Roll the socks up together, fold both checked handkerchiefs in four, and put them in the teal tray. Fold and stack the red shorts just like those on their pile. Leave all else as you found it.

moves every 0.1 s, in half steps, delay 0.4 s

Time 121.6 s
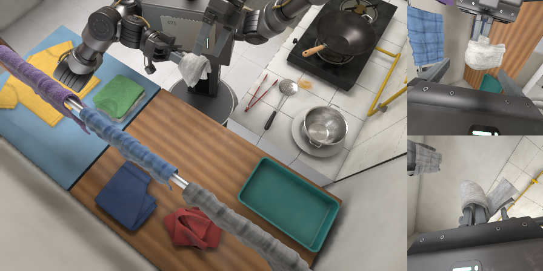C568 R493634353582500442544564562004e390669375 L500629357459571442541571557109e588599400

L482530476
L485526479
L488520484
L493514490
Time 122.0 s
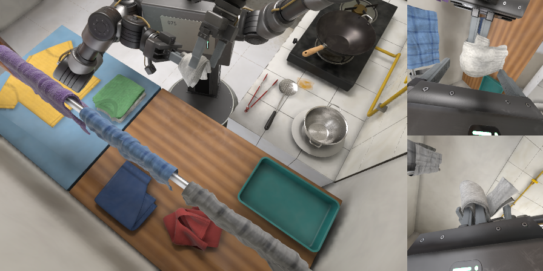C568 R493634353581500442544564562004e390669375 L497636353459571443542570558109e586601395

L495506495
hold
hold
hold
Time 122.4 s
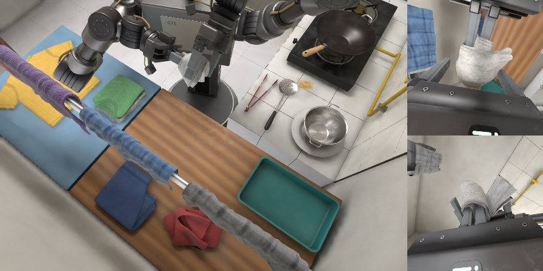C568 R493635353582500442544564562004e390669375 L495640349459571443542570558109e584602391

hold
hold
L500500500500500500497
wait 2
L499498498499500502497
L499496498
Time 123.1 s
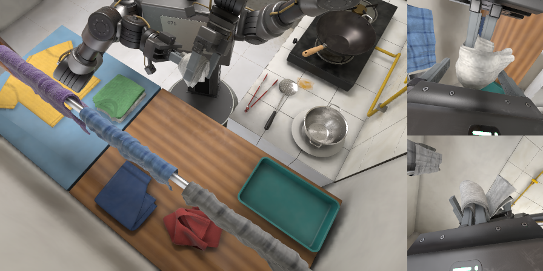C568 R493634353582500442544564562004e390669375 L495640349459571443542570557109e583602391

L497494497500500500497
L497494497500500500500
L497496497500500500497
L497496495
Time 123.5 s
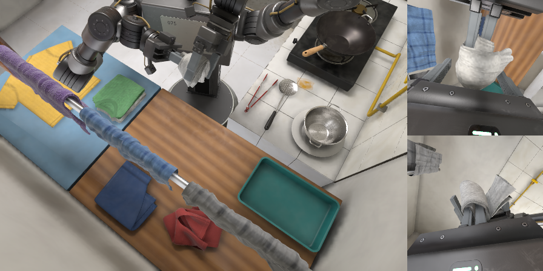C568 R493634353582500442544564562004e390669375 L494640349459571443541571557103e584602391

L499496496500500500497
hold
L500498500500500500497
hold
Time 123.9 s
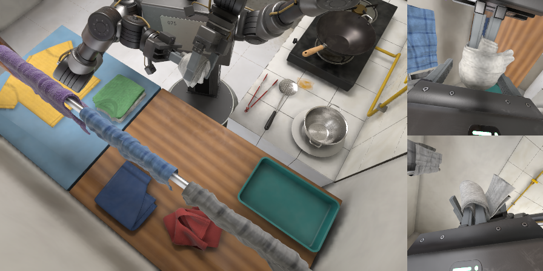C568 R493634353582500442544564562004e390669375 L494639348459571443541571557097e583602390

L500500500500500500497
hold
L500500500500500500497
hold
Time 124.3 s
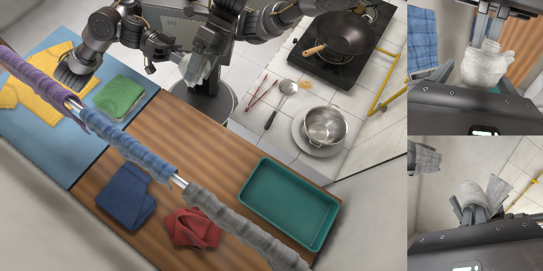C568 R493634353582500442544564562004e390669375 L494639348459571443541571557091e583602390

L499500502500500500497
hold
L500500500500500500497
hold
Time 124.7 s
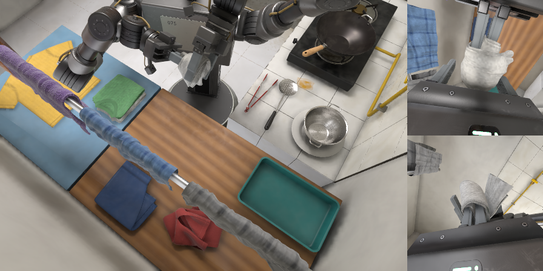C568 R493634353582500442544564562004e390669375 L494639347459571443541571557085e583602390

L500500500500500500497
hold
L500500500500500500497
hold
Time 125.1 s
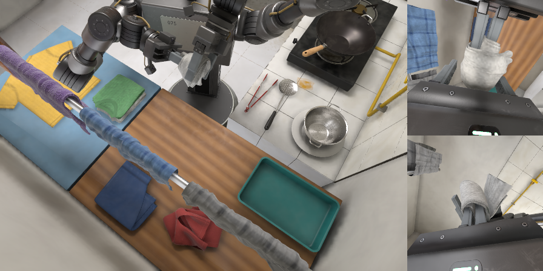C568 R493634353582500442544564562004e390669375 L494639348459571443541571557079e583602390

L500498500500500500497
hold
L499500502499500502497
hold
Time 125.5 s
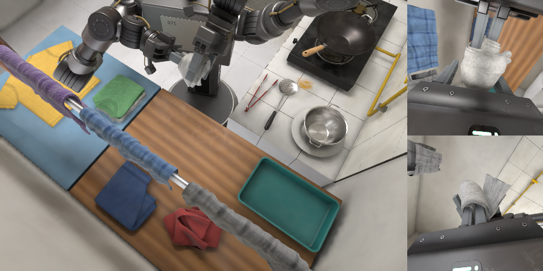C568 R493634353582500442544564562004e390669375 L494639348459571443541571557073e583602390

L500500500500500500497
hold
L500500500500500500497
hold
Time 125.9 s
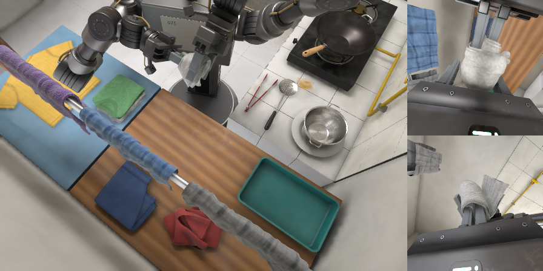C568 R493634353582500442544564562004e390669375 L494639348458570443541571557067e583602390

L502500501500500500497
hold
L500498500500500500497
hold
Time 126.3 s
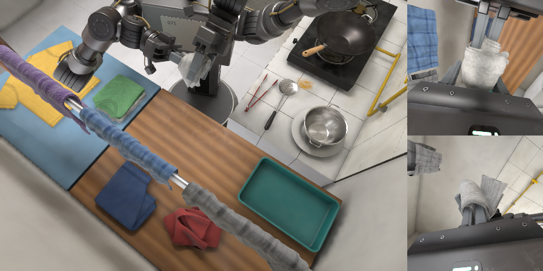C568 R493634353582500442544564562004e390669375 L494639347458571443541571557061e583602390

L499500502500500500497
hold
L500500500500500500497
hold
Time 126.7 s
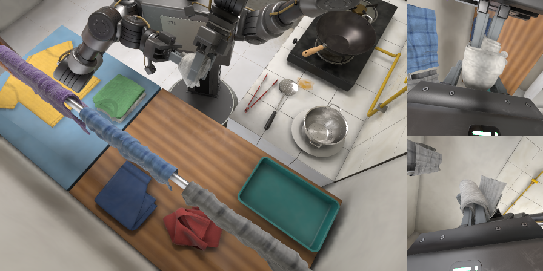C568 R493634353582500442544564562004e390669375 L494639347458571443541571557055e583602390

L500500500500500500497
hold
L499500502500500500497
hold
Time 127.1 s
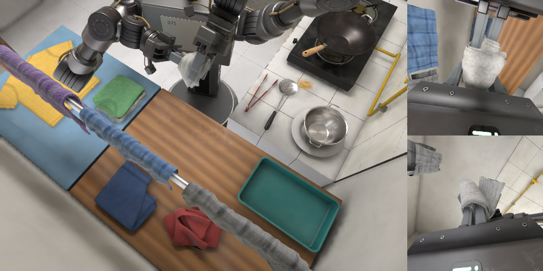C568 R493634353582500442544564562004e390669375 L494639348458571443541571557049e583602390

L500500500500500500497
hold
L500498500500500500497
hold
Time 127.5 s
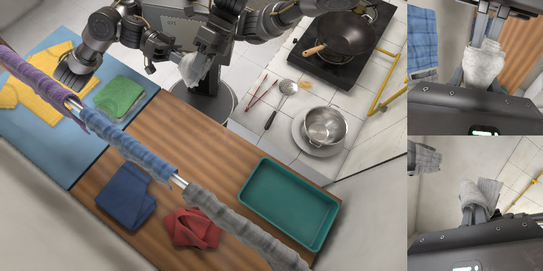C568 R493634353582500442544564562004e390669375 L494639348458571443541571558044e583602390

L500498500500500500497
L500500500
L500500500500500500497
hold
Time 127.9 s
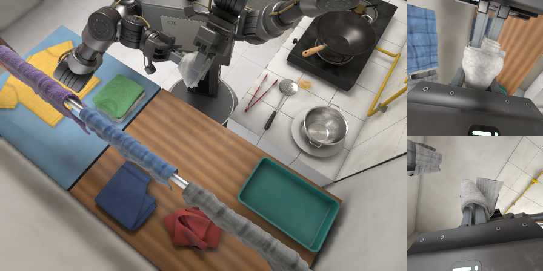C568 R493634353581500442544564562004e390669375 L494639348458571443541571558038e583602390

L498500501500500500497
hold
L498498499500500500497
L500498500
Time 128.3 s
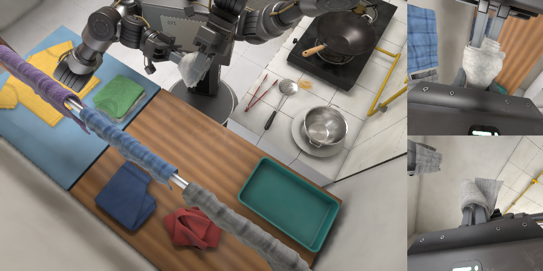C568 R493634353581500442544564562004e390669375 L494639347458571443541571558032e583602390

L500498500500500500497
hold
L498498501500500500497
hold
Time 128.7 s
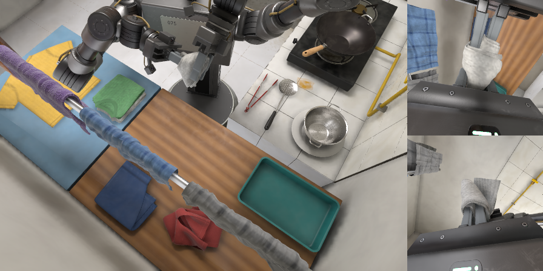C568 R493634353581500442545564562004e389669375 L494639348459571443541571558027e583602390

L498500501499500502497
hold
hold
L500498500500500500497
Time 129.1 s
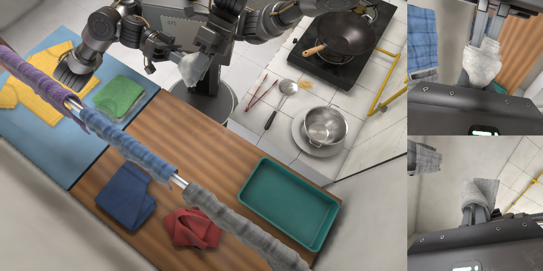C568 R493634353581500442545564562004e389669375 L494639347459571443541571558022e583602390

hold
L498498501
L498498501500500500497
hold
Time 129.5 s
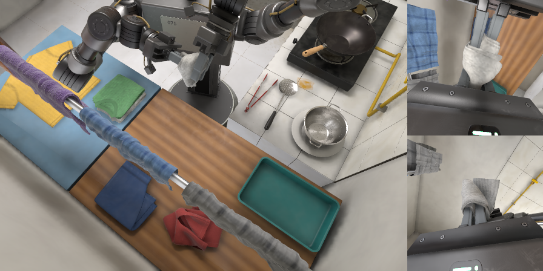C568 R493634353581500442544564562004e389669375 L494639347458570443541571557017e583602390

hold
hold
hold
hold
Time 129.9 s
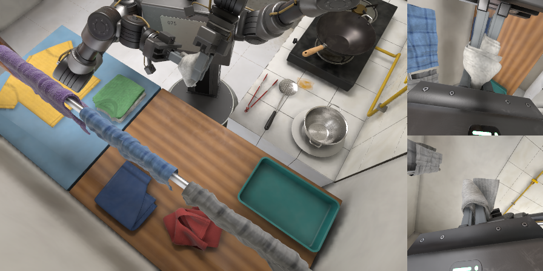C568 R493634353581500442544564562004e389669375 L494639347459571443541571557015e583602390

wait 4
R502500499500500500510
R502500499500500500506
hold
hold
R502500501500500500497 L498500501500500500497
L498500501500500500509
R501500498500502500505
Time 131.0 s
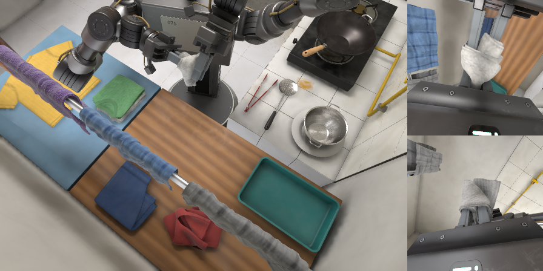C568 R493634353581500442545564562013e389669375 L494639347459571442541571557015e583602390

R502500499 L498500501500500500497
R502500499500500500500 L499500502500500500497
R502500499500500500497
R502500499500500500495
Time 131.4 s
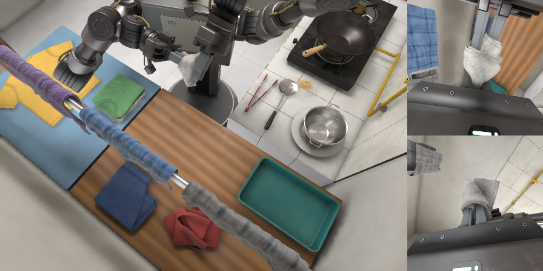C568 R493634353581500442544564562005e389669375 L494639347459571442541571557012e583602390

R502500499500500500504 L498498501500500500497
hold
hold
L498500501
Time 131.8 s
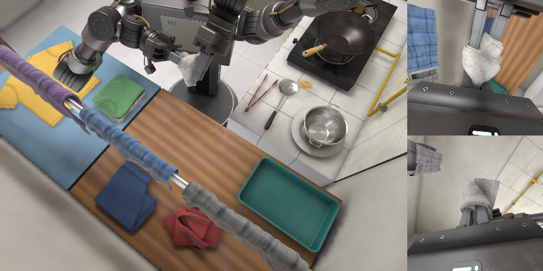C568 R493634353581500442545564562006e389669375 L494639347459571442541571557011e583602390

hold
L498500501501500502496
hold
hold
hold
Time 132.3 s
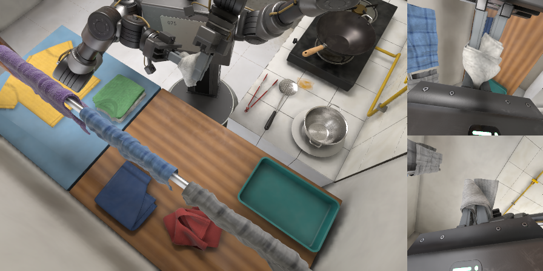C568 R493634353581500442545564562009e389669375 L494639347459571442541571557008e583602390

hold
hold
L500498500
L505498497
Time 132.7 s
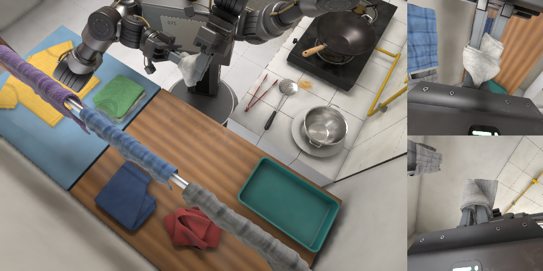C568 R493634353581500442545564562009e389669375 L494639347459571443541571558006e583602390

L510500494
L513500491e511502505
L516500488
L518500488
R498498501500500500497 L520500487
L520500487
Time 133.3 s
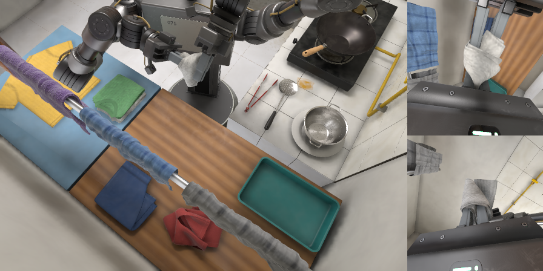C568 R493635353581500442545564562009e390669375 L495639346458571443541571558006e584603390

R500500500 L520500487
R500500500500500500505 L518500487499500498500
L518500487
L518500488
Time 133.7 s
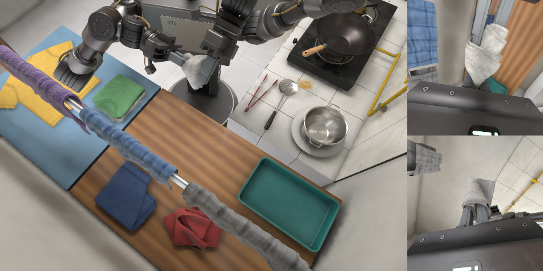C568 R493634353581500442545564562005e390669375 L499639344458571443541571558006e588604390

L518500488
L518498487
L518498487
L518500488
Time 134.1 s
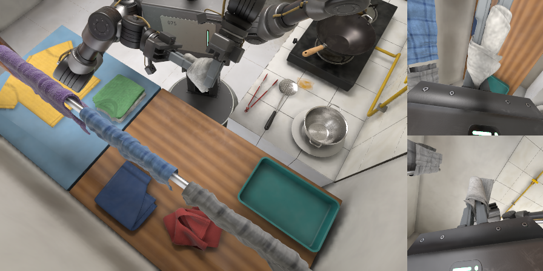C568 R493634353581500442545564562009e390669375 L503639341459571442541571557006e590606390

R499500502 L518500488
L515500490
L513500491
L510500494
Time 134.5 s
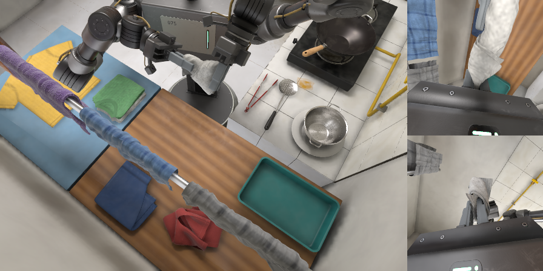C568 R493634353581500442545564562009e390669375 L506639339459571442541571557006e593608389

hold
hold
hold
hold
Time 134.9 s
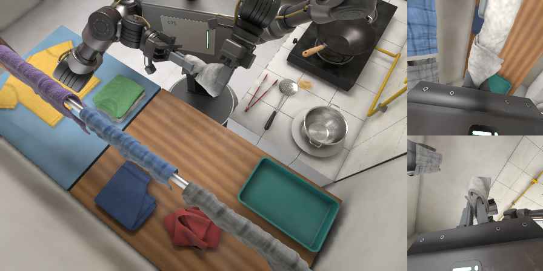C568 R493634353581500442545564562009e390669375 L509639337459571442541571557006e595609389

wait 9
R500500500500500500490
hold
hold
hold
hold
hold
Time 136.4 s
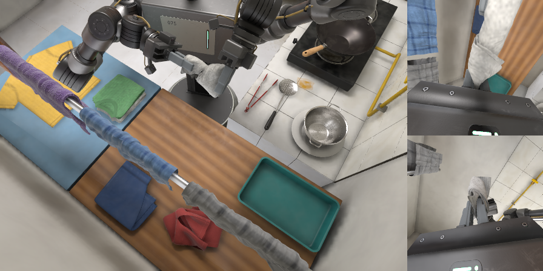C568 R493634353581500442545564562005e390669375 L509639337459571442541571557006e595609389

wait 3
R500500500502500499500 L498500499
R500500500505500495500 L495500503
R500500500510500493500 L490500506
R499500502515500490500 L487500509
R499498502518500488500 L485500510
R500498500518500487500 L483500510
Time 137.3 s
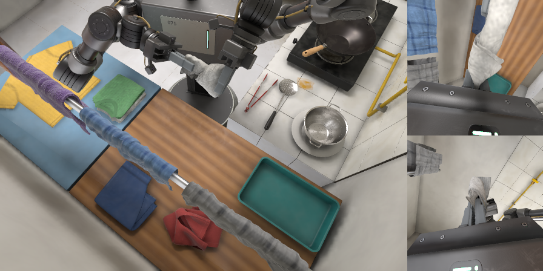C568 R493635353581500442545563563004e390669375 L509639337459571442541571557006e595609389

R500500500518500487500 L483500510
R500500500518500487500 L483500510
R500500500518500487500 L483500510
R500500500520500487500 L482500512
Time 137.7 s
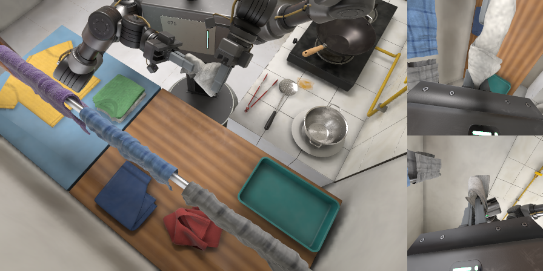C568 R493634353581500442549553569004e390669375 L506639338459571442541571557006e593608389

R500500500520500487500 L482500512
R500500500520500487500 L483500510
R500500500518500487500 L483500510
R500500500516500488500 L485500508
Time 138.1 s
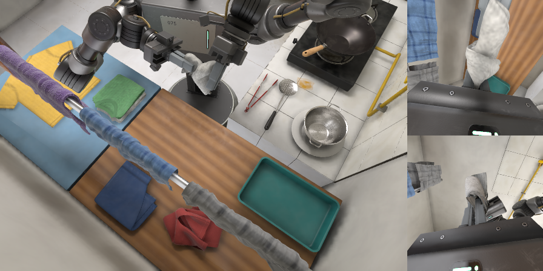C568 R493634353581500442553540575004e390670375 L503639340459571442541571557006e590607389

R500500500513500489500 L490500507
R500500500509500492500 L493500504
R500500500505500497500 L495500503
R500500500502500499500
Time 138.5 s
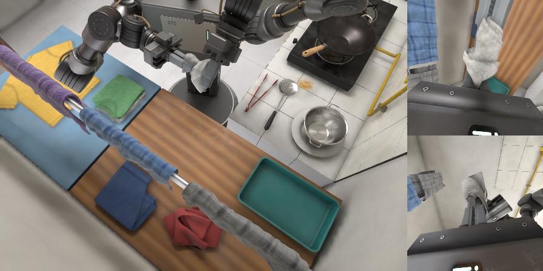C568 R493635353581500442557523579004e390670375 L499639342459571442541571557006e587605389

hold
hold
hold
L499500502500500500540
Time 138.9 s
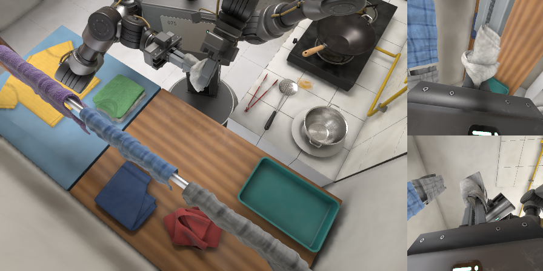C568 R493634353581500442557518580004e391670375 L498639343459571442541571557006e586604389

L499500502500500500540e502496507
L502500501500500500540
L502500501500500500540
L502500501500500500540
L500500500500500500538
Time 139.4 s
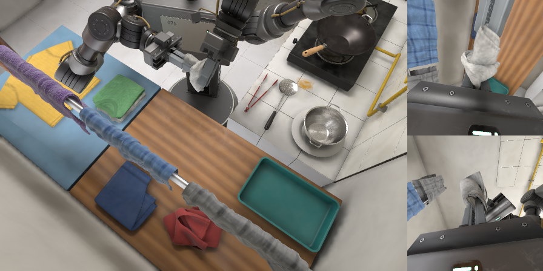C568 R493635353581500442557518580004e390670375 L498639343459571442541571557015e586604389

hold
hold
hold
L502500501
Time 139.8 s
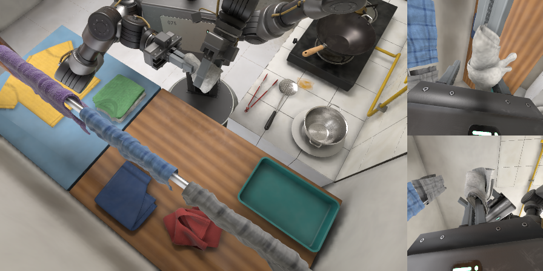C568 R493635353581500442557518580004e391670375 L498639343459571442541571557080e587604390

L504502501
L506504502
L508504500
L512506501
L514506502
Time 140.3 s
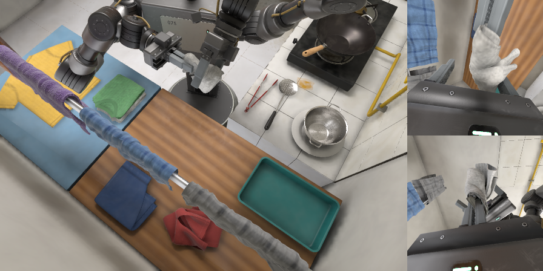C568 R493635353581500442557518580004e391670375 L499640343459571442542571557089e587604390

L515506504499504502500
L515504504499508504500
L520502504498514508500
R502500501 L522498504495522511500
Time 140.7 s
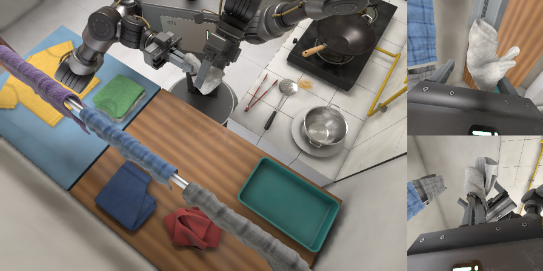C568 R493635353581500442557518580004e391670375 L501641343459571442541571557089e589605390

L526494505494530515500
L527492506494536515500
L529490506495538517500
L529490506495538517500
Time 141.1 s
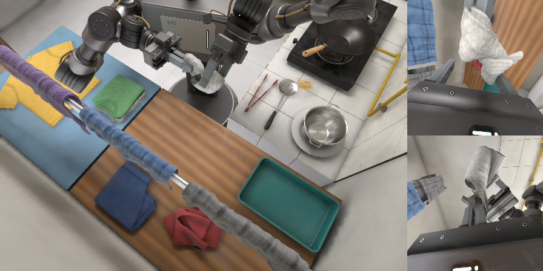C568 R493635353581500442557518580004e391670375 L504641344451568445543574552089e598611389

L527492506495536517500
R500498500 L525494507499532518500
R498498499503500497500 L521498506508526517500
R498496499504500495500 L518502503517518515500
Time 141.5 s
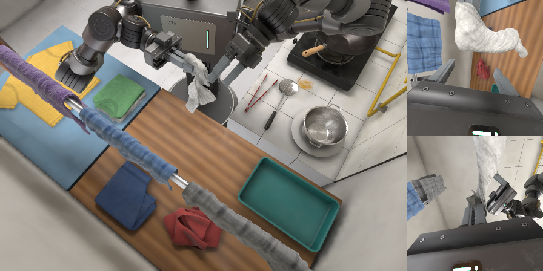C568 R493635353581500442557518580004e391670375 L510639345432559457546580538089e613625387

R496496499505500495500 L511508499525508513500
R496496499506500493500 L507514498534502514500
R499496498506500493500 L505516497538498511500e506520493
R499496498507498491500 L504516495540496511500e504518493
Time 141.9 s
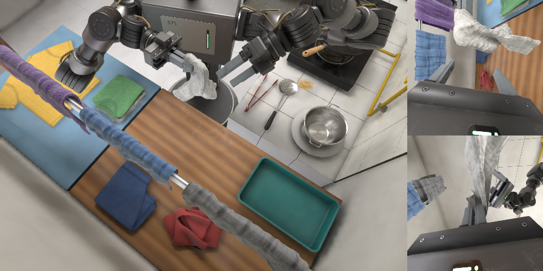C568 R493634353581500442558516580004e391670375 L515639346419552473543584533089e621637387

R499496498507498491500 L504516495541496510500e505518491
R497496497507500491500 L504518495543496510500e503522488
R497496497506500493500 L504516495540496511500
R499496498506500493500 L504516495542496512500
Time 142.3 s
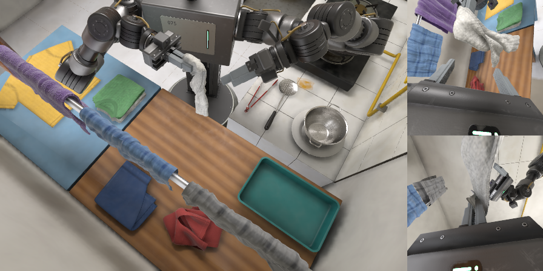C568 R493633353581498442558510581004e391671375 L516642345415550485536577553089e622642385

R499494498507500491500 L504514495540496511500
R499494498507500491500 L504514495541496510500
R497496497507498491500 L504514495541496510500
R499496498507498491500 L504514495541496510500
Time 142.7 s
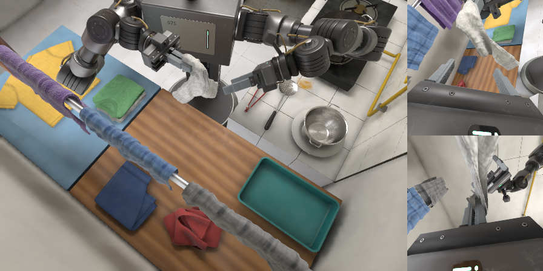C568 R492633352581497442558504581004e391673375 L516645344412547496529561574089e623646383

R499496498507500491500 L502514494540496511500
R499496498506500493500 L504514495540496511500
R498496499506500493500 L504514495540496511500
R497494497509500492500 L504514493541496510500
